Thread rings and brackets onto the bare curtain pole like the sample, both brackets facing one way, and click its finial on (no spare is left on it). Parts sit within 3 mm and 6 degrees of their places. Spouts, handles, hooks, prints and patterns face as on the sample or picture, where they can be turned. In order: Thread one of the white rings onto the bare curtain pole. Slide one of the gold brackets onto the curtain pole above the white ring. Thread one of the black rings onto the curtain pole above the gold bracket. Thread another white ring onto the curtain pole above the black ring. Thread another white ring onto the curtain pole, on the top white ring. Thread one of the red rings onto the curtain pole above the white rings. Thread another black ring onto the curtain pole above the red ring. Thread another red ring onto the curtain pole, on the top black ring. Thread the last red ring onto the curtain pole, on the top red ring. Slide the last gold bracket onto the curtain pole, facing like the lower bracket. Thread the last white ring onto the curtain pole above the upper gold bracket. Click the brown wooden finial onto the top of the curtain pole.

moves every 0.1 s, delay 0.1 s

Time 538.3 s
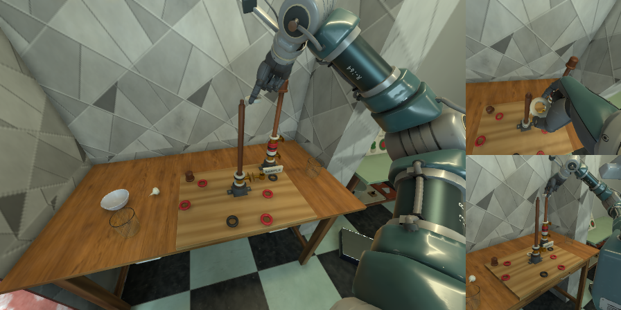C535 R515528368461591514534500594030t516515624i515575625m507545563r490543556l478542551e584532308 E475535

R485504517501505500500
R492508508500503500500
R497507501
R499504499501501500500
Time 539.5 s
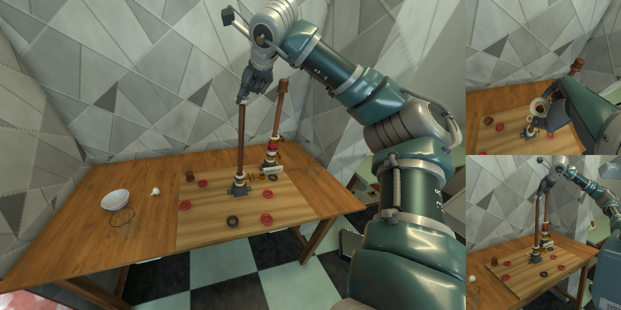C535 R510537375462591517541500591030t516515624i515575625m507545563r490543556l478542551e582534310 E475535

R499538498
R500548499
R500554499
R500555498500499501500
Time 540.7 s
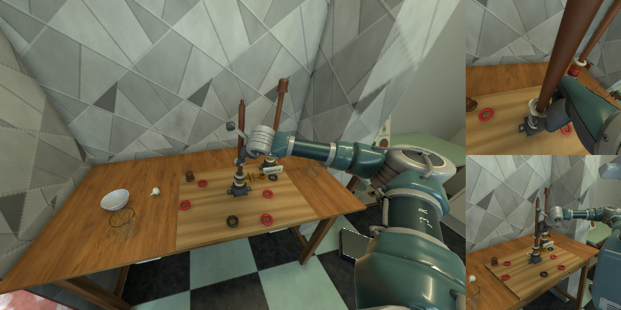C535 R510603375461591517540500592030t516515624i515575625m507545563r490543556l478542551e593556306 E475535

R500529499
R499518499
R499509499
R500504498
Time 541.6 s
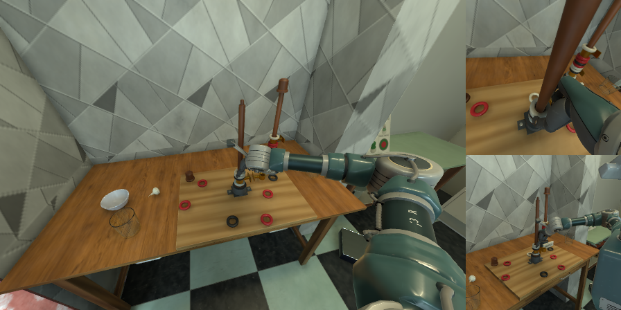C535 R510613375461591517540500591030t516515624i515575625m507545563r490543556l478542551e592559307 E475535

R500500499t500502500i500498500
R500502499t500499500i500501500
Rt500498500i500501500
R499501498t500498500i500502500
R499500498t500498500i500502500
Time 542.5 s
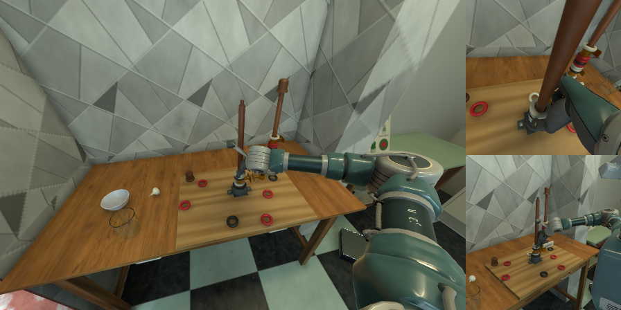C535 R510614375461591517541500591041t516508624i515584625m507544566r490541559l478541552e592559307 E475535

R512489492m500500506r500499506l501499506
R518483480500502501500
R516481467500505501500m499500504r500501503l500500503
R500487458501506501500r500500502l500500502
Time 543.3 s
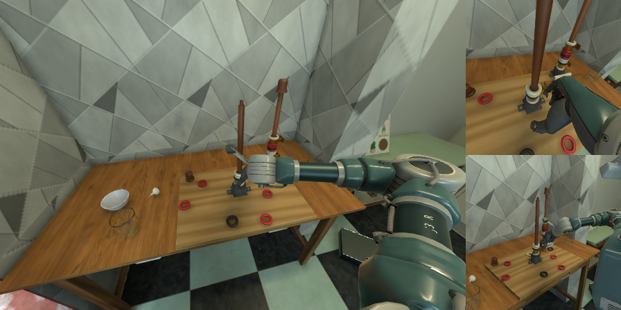C535 R506608356461589522549500587045t516506624i515587625m506544574r490540566l478539559e590559309 E475535

R452518515501499501500
R457519525501498501500
R461521530500497501500
R463522534500497501500
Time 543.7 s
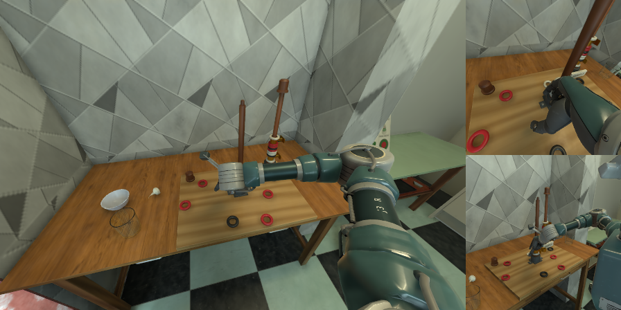C535 R487617363460589522548500588045t516506624i515587625m506544574r490540566l478539559e572562319 E475535

R465524535501497501500
R467527534501497501500
R468528532501497501500
R472527527501498501500
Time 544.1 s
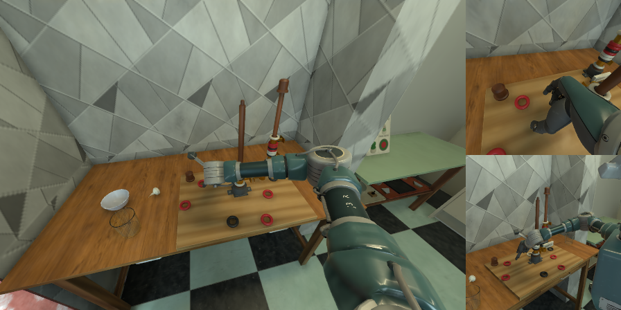C535 R472628377458588520544500590045t516506624i515587625m506544574r490540566l478539559e557568324 E475535

R478524522501499501500
R486519514501500501500
R492513507501501501500
R496506502
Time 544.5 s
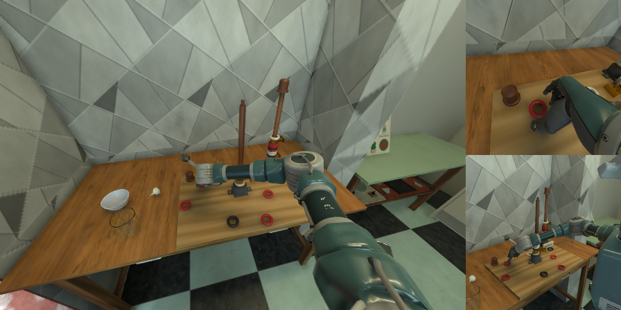C536 R464637386457588521544500590045t516506624i515587625m506544574r490540566l478539559e548573325 E475535

R499503500
hold
R500500499
hold
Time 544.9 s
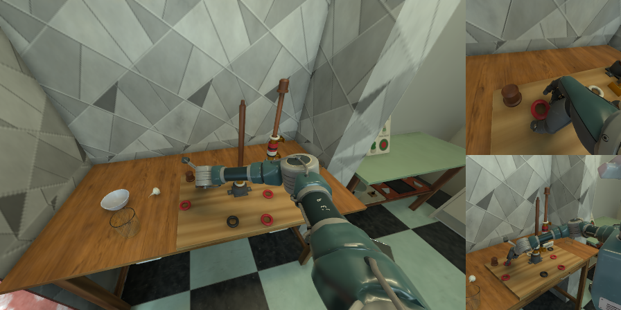C536 R463638386457588521544500590045t516506624i515587625m506544574r490540566l478539559e548573325 E475535

hold
R500505499t500505500i500495500
R501511498
R501512498i500495500
R500508499t499500500i500499500
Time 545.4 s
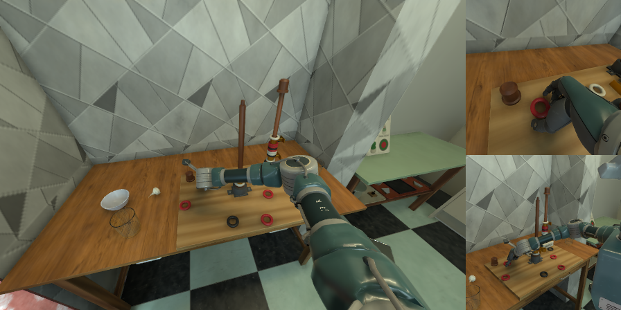C536 R464642386457588521544500590038t516510624i515582625m506544574r490540566l478539559e547575325 E475535

Rt499505500i500495500m500500499r500500499
Rt500510499i501490499m501500497r500500497l500500498
Rt500512499i501488499l501500497
Rt500513499i501490499m500500497r500500497
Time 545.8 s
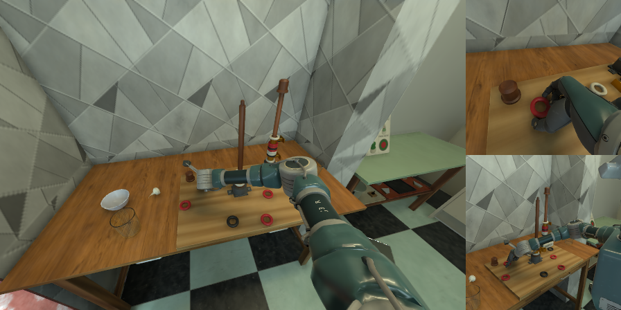C535 R464642387456587521544500590033t516512624i516576625m506544573r490540565l478539558e547576325 E475535

Ri500494500m500500497r500500497l501501498
Rt500508500i500497500m500500497r500500497l500500498
Rm500500497r500500497l500500498
R500501499t500510499i500495499m500500497r500500497l500500498
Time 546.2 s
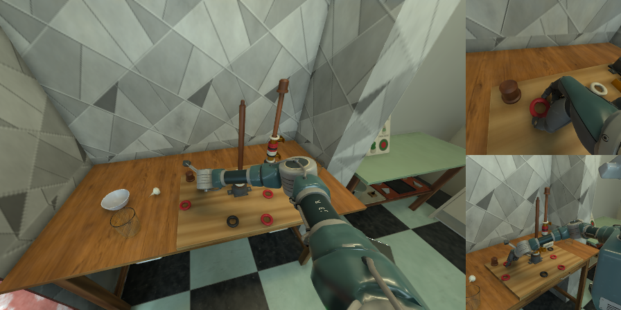C535 R464642387456587521544500590031t516514624i516574625m506544568r490540560l479540554e547576325 E475535

R500500499m500500497l500501498
Rt500511499i500493499m500500497r500501498l500501498
R501499499m500500497l500501498
Rt500511499r499501498
hold
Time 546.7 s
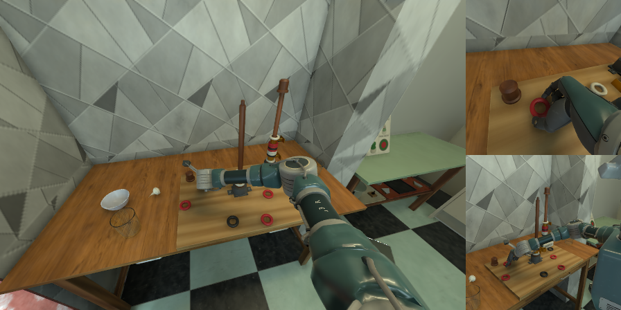C535 R464642386456587521544500590030t516515624i515574625m506544565r491541558l479541552e547575325 E475535

R500499499i501492499m500501499r499501499l500501499
R499496499
R500485499500501500500
R500472497t500509499r500502499e505484502
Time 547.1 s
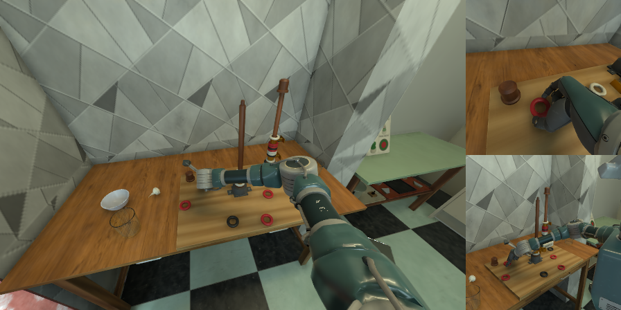C536 R464640386457588521545500590030t515515624i515575625m506545563r490541557l478542551e548574325 E475535

R502458495
R504449493500501500500
R504444492500502500500
R503443491500502500500
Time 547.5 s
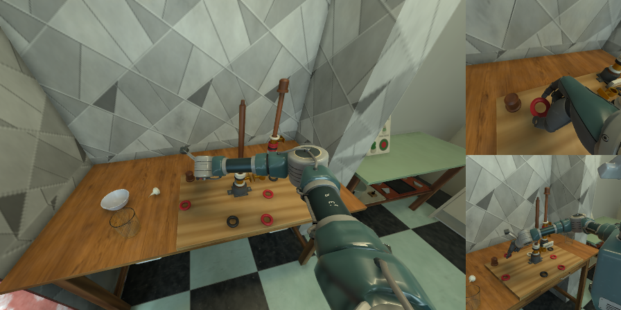C536 R465623384457587522546500589030t515515624i515575625m506545563r490543556l478542551e551567325 E475535

R501443490500501499500
R502443490500501499500
R502443491
R502443491
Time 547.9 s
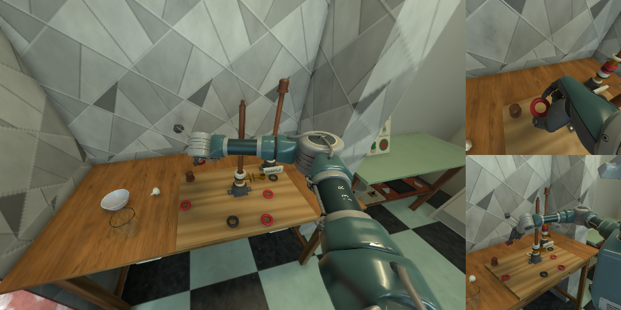C536 R466599381457588523547500588030t515515624i515575625m506545563r490543556l478542551e554556325 E475535

R502443492
R504443492
R507443493500499500500e506473494
R510443494500498500500
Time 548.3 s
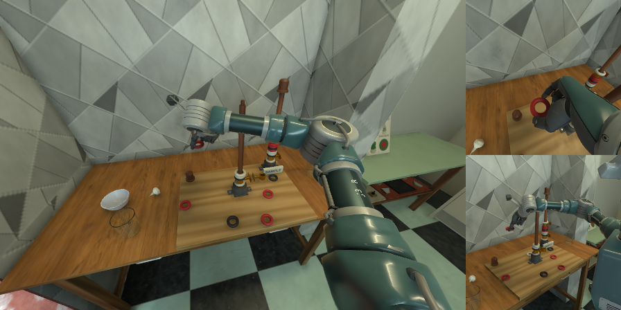C536 R468572377457587522547500588030t515515624i515575625m506545563r490543556l478542551e556543323 E475535

R514444495
R518446495500498500500
R522448495500498500500
R528451496500498500500
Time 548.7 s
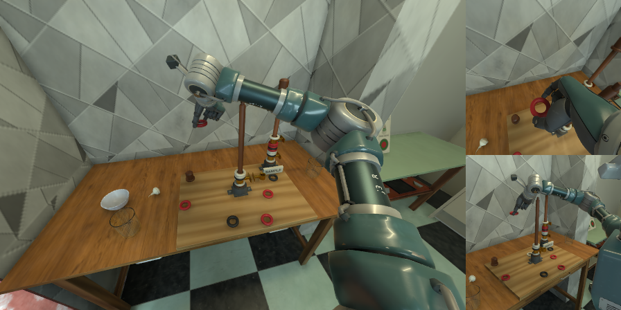C535 R476549376456587521544501590030t515515624i515575625m506545563r490543556l478542551e561534320 E475535

R534455497500498499500
R539459497501498499500
R543465497501498500500
R546472498500498500500
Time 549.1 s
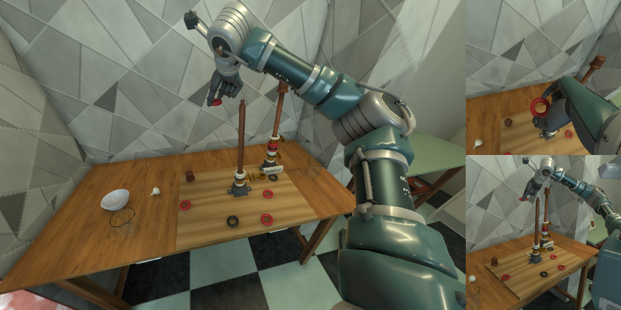C535 R490534375456587520542500591030t515515624i515575625m506545563r490543556l478542551e568530316 E475535

R545482498
R540492498
R527502498
R514506498
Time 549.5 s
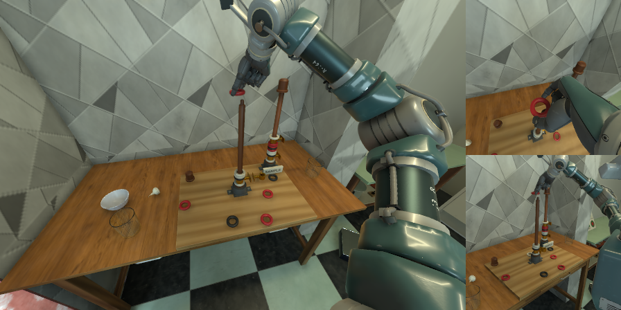C535 R508528375455587519540500591030t515515624i515575625m506545563r490543556l478542551e580533310 E475535

R504506499
R501503499t502509499
hold
R500500498
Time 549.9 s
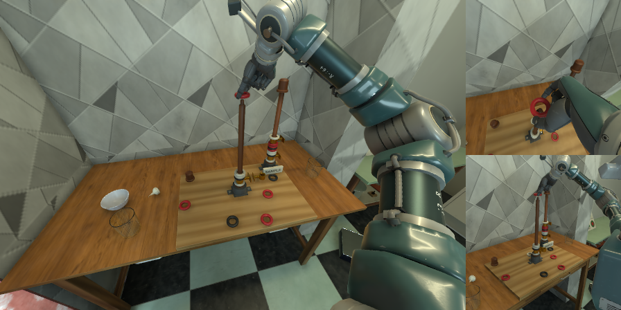C535 R510530375456588519540500591030t516515624i515575625m506545563r490543556l478542551e582534310 E475535

R499500498
hold
hold
hold
R500508497
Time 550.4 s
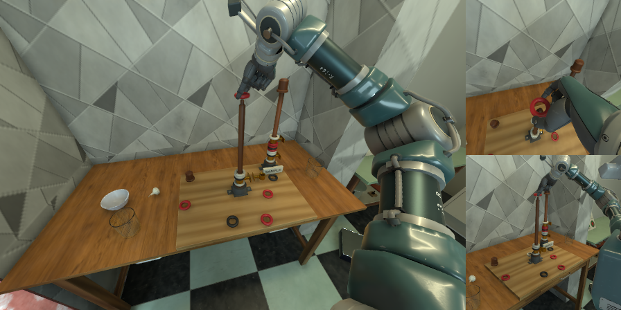C535 R510530375456588519540500591030t516515624i515575625m506545563r490543556l478542551e582534310 E475535

R500517496
R500524497
R500527498
R500537499
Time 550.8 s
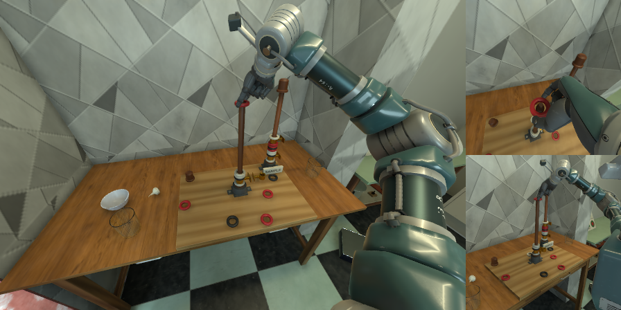C535 R510540375456588519540500591030t516515624i515575625m506545563r490543556l478542551e586538309 E475535

R500546499e515516493
R500552499t499509499
R499553498
R499555498
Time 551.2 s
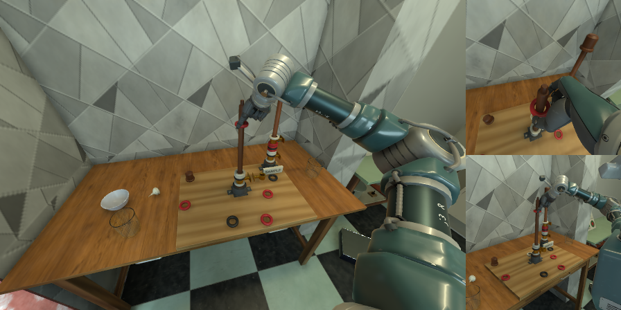C535 R510558375456588520541500591030t516515624i515575625m506545563r490543556l478542551e590544307 E475535

R499554498
R500554499
R500554499
R500554498
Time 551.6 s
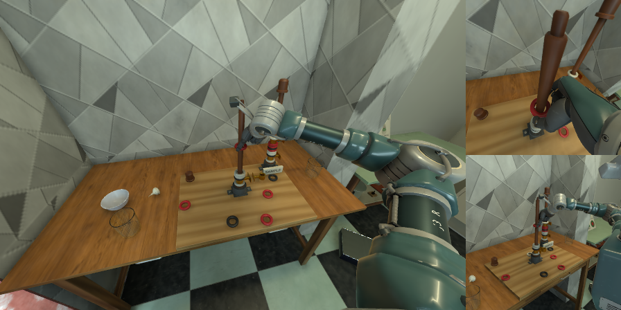C535 R510582375456588520541500591030t515515624i515575625m506545563r490543556l478542551e594552305 E475535

R500553498
R500547498e502510498
R500539499e501507500
R499527499t502509499
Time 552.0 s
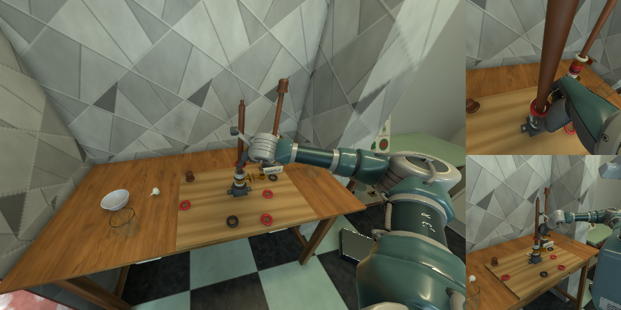C535 R510603375456588520541500591030t515515624i515575625m506545563r490543556l478542551e595558304 E475535

R499517499
R499508499
R500504498
hold
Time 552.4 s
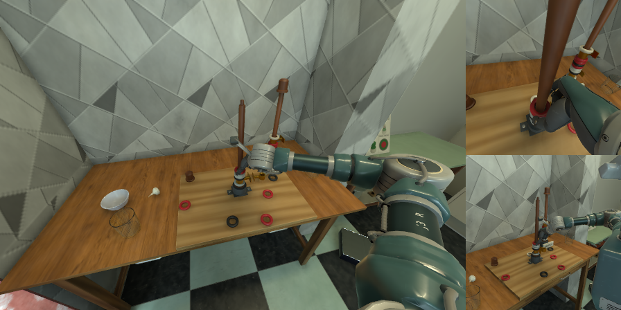C535 R510610375456588520541500591030t516515624i515575625m506545563r490543556l478542551e594559305 E475535

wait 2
R499500499t500505500i500495500
R499501499t499500500i500499500
Rt500499500i500501500
Rt500498500i500502500
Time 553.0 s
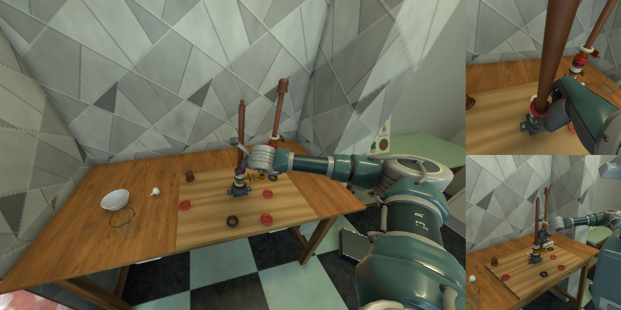C535 R510611375456588520541500591031t516515625i515576626m506545563r490543556l478542551e594560305 E475535

Rt500498500i500502500
Rt500497500i500503500
Rt500492500i500509500m500499504r500498504l501498502
R501499498t500494500i500509500m500500506r500499503l500499503
R506495496m500500506r500498507l501498506
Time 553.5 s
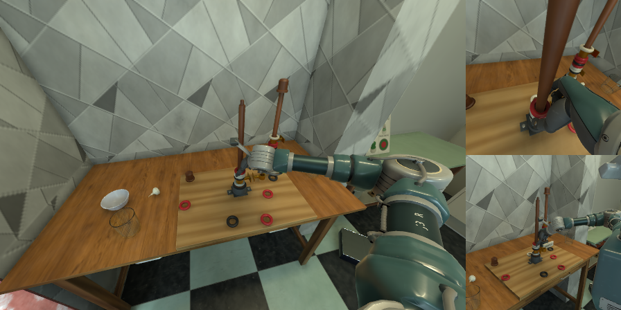C535 R510611375456588520541500591037t516511625i515580626m506545564r490543557l478542551e594560305 E475535

R512491491m500500506l500499504
R516493476500504500500m500499505r500500504
R515499461499509499500t499500500m500499504r500500502l500500502
R506510452499511498500r500500502
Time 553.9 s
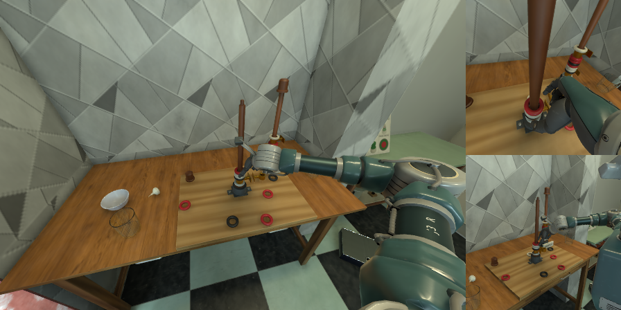C536 R515608371457588521543500590044t516506624i515587626m506544572r490541563l478540557e599559300 E475535

R495520451499512498500m500500501
R483529455499512498500r500500502l500500501
R474533461499512498500r500499501e468512531
R471536464498513499500l501500501e456514536
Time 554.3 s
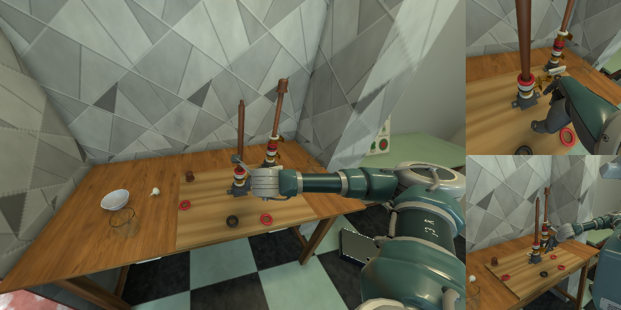C535 R513618350464589527559500581044t515506624i515587626m506544574r490541565l478540558e593563306 E475535

R472535465498513499500e452520533
R478533468499512499500
R484529474499510499500l500499501
R491522483499507499500
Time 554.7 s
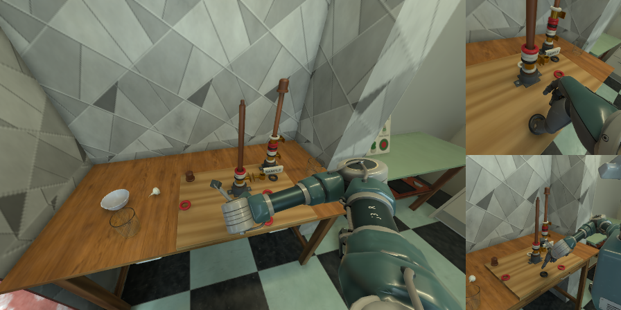C535 R504631338470590531571500570044t515506624i515587626m506544574r490540566l479540559e579570316 E475535

R495515490499505499500e485505507
R498508495e492496505
R499503498e497493503
hold
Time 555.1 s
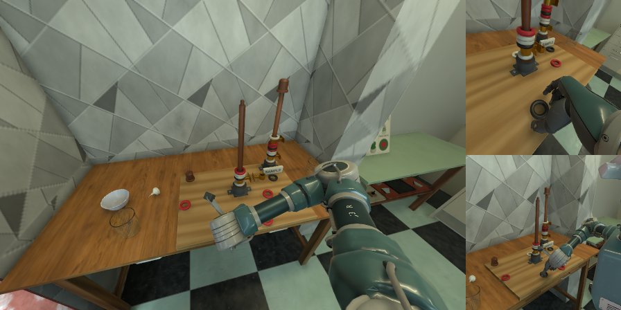C535 R502638333473591533577500564044t515506624i515587626m506544574r490540566l478539560e570573319 E475535

hold
hold
R499507499t500504500i500496500
R499513499
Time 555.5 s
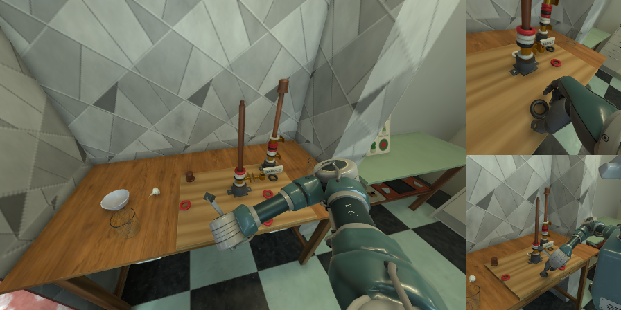C535 R502638334473591532577500564044t515506624i515587626m506544574r490540566l478539560e570573319 E475535

R500513499i500496500
R500509498t500504500i500497500
Rt500502500i500497500l500500499
R500503499500500500500t500507500i500492500m500500498r500501498l501501498
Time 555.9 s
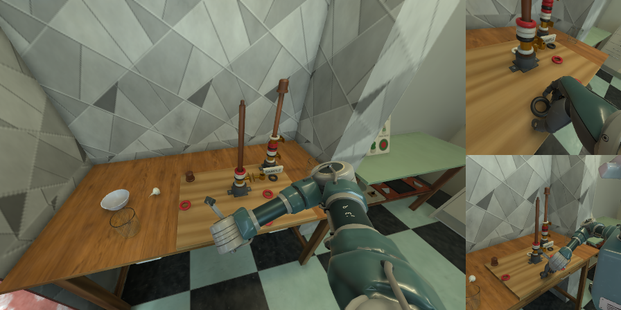C535 R501643334473591532577500564038t515511624i515583626m506544574r490540566l478539560e569576319 E475535

Rt500511499i500488499m500500497r500500497l501500497
Rt500512499m500500497r500500497l501501497
Rt500511499i501487499m500500497r500500497
Rt499504500i500492499m500500497r500500497l501500498
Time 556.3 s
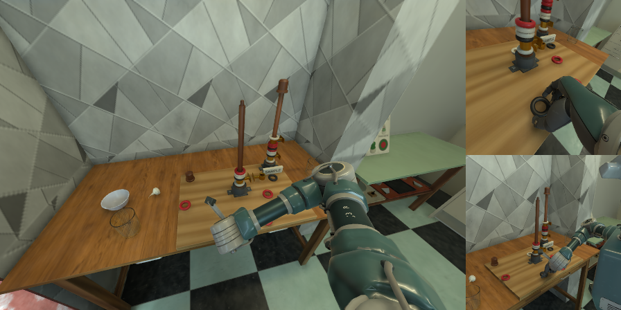C535 R502643334473590533577500564030t516517624i515580626m506544571r490540563l479539557e569576319 E475535

Rt499500500i500496500m500500497r500500497l500500498
R499501498t499504499i500492499m500500497r500501498l500500498
R499499498t499505499i500491499m500500497r500501498l500501498
Rt499507500i500490499m500500497r500501498l500501498
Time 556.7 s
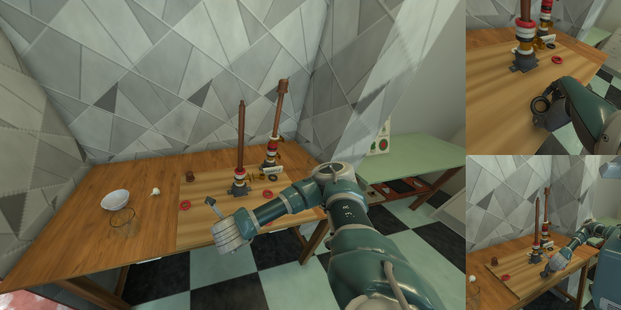C535 R502643334473591533577500564029t516517624i515579625m506544567r490540560l479540554e569575319 E475535

Rt500507500m500500497r500501498l500501498
Rt501508499i501490499r500501498l500501498
Rm500501498
R499499499r499501498l500501499
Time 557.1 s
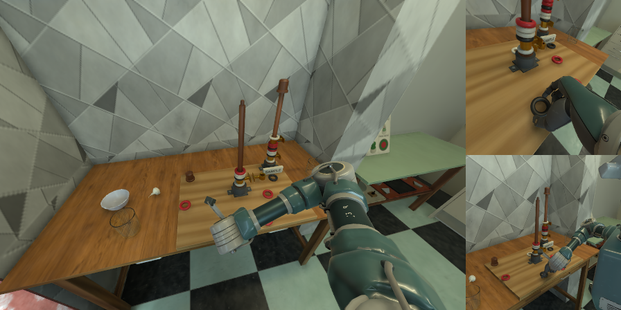C535 R502643334473591532577500564029t515517624i515577625m506544564r490541558l478541552e569575319 E475535

R499496499
R500486501
R501474503
R502462507500499500500
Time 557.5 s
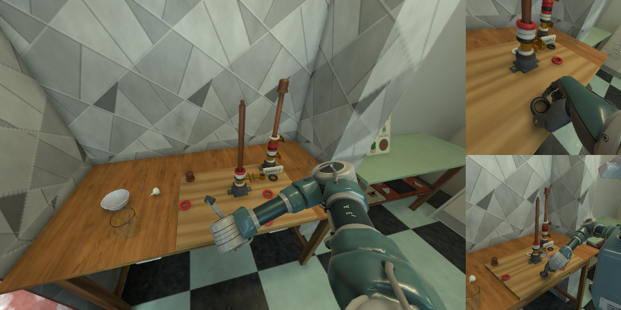C535 R502639334473591532577500564029t515517624i515577625m506545563r490542556l478542551e571573319 E475535

R503452512500498500500
R506448515500497500500
R508447515501496499500
R510447513501495499500
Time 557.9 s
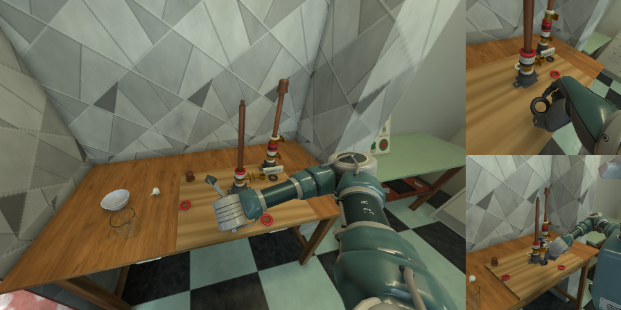C535 R504619339472591531574501567029t515517624i515577625m506545563r490542556l478542551e578562316 E475535

R512446511500495500500
R513446509500495500500
R514446508500494500500
R513447507501494499500
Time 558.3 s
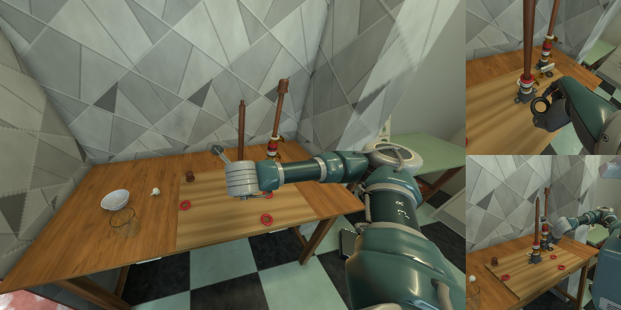C535 R509597344469591529569500572029t515517624i515577625m506545563r490542556l478542551e588554310 E475535

R513446506501494499500e520484483
R512446505500494500500e517485484
R512446506500493500500
R511446507500493500500
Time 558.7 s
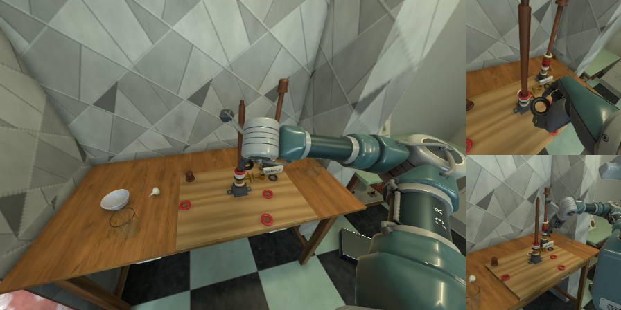C535 R514576347467591526563500578029t515517624i515577625m506545563r490542556l478542551e593548305 E475535

R509446508500493500500
R506446511500493500500
R503446514501493499500
R499448519501493500500
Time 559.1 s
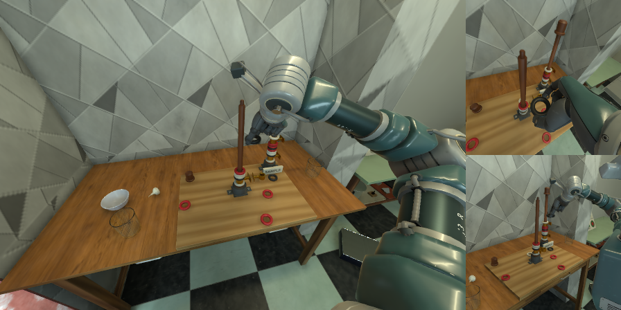C535 R518551352464591522553501585029t515517624i515577625m506545563r490542556l478542551e593542304 E475535

R495451524500494500500e485481508
R490457530500494500500e480479510
R486464534501494500500
R484479535501495500500
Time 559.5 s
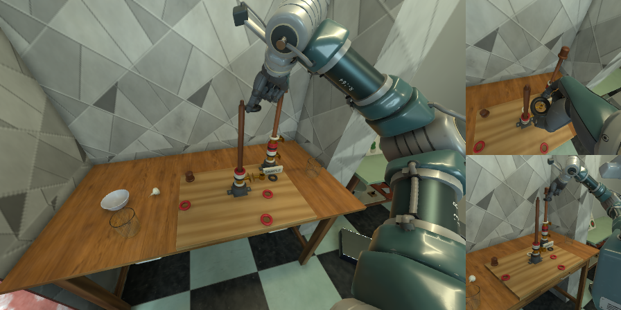C535 R515532363462591518544501590029t515517624i515577625m506545563r490542556l478542551e584534308 E475535

R484492532501497500500
R489503521
R494507509
R498507501
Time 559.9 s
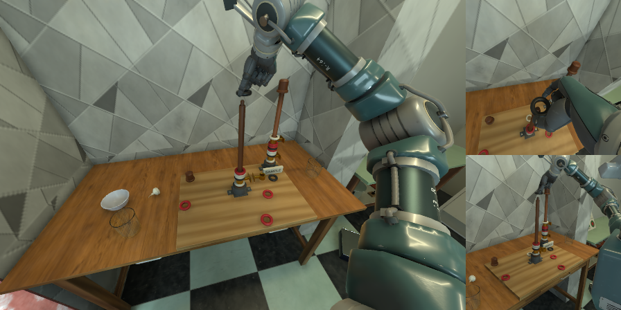C536 R510529374462591516541501591029t515517624i515577625m506545563r490542556l478542551e579532311 E475535

hold
R499501499
hold
hold
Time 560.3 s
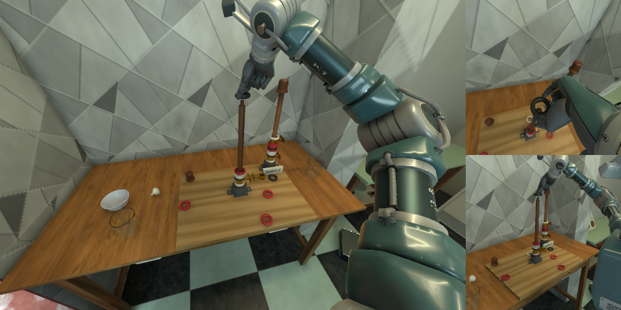C535 R510531375461591517541500591029t515517624i515577625m506545563r490542556l478542551e579533311 E475535

hold
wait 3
R500500497t502509499i500492499r500501500
hold
hold
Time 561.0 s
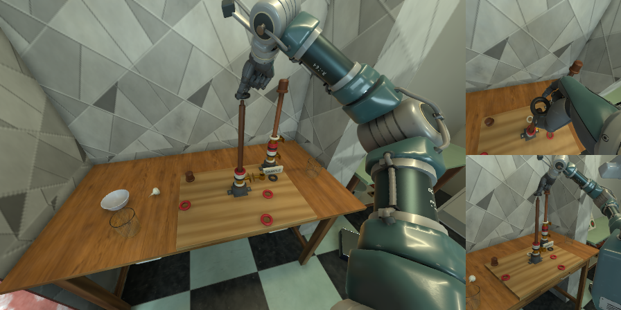C535 R510531375461591517541500591029t516517624i515577625m506545563r490542556l478542551e579533311 E475535

hold
R498507497
R498516496
R499523496500499500500
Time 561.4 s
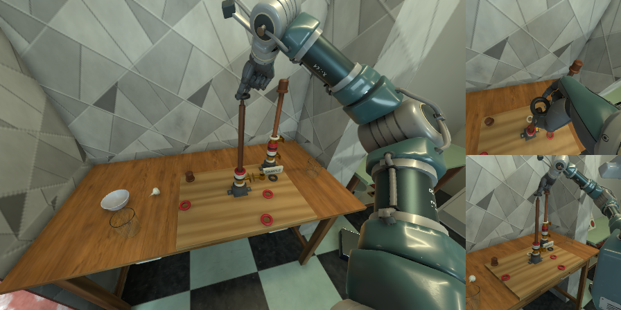C535 R510532375461591517541500591029t517517624i514577625m506545563r490543556l478542551e580534311 E475535

R500527497
R500535498t499509499
R500544499
R499550499
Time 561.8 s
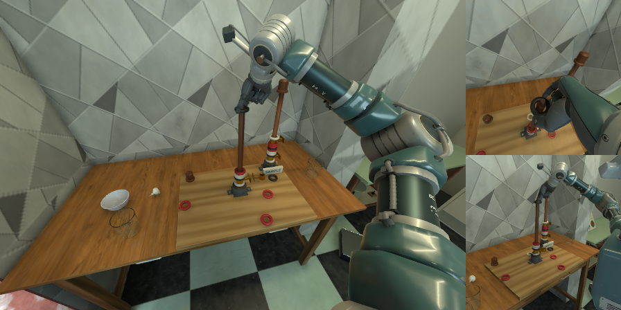C535 R510544374461591517540500592029t517517624i514577625m506545563r490543556l478542551e584539310 E475535

R499552498
R500553498
R500553499e512516493
R499553499e510515494
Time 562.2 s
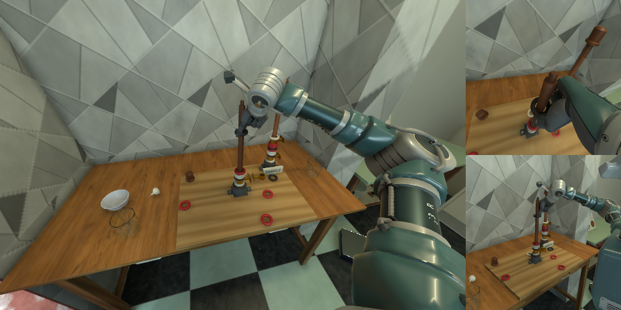C535 R510569374462591517540500591029t515517624i514577625m506545563r490543556l478542551e590550308 E475535

R499552499e508514495
R500553498
R500551498
R500545498
